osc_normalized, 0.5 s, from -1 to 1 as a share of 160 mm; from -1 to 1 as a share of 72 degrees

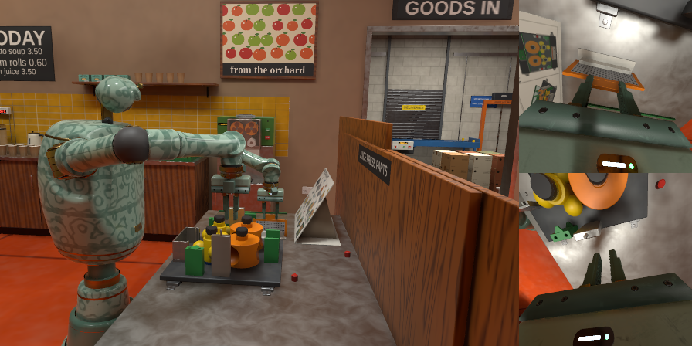R 524 -199 1100, 0 0 -100, 100 -1 0, 16. L 617 301 956, 0 1 -100, -100 0 0, 43. Base. Camera 695 -1275 1418, -8 98 -17, 100 8 2

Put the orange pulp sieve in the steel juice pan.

[0.000, 0.000, 0.000, 0.000, 0.000, 0.000, 0.72, -0.046, -0.054, 0.472, 0.001, 0.001, -0.073, 0.40, 0.000, 0.000, 0.000]
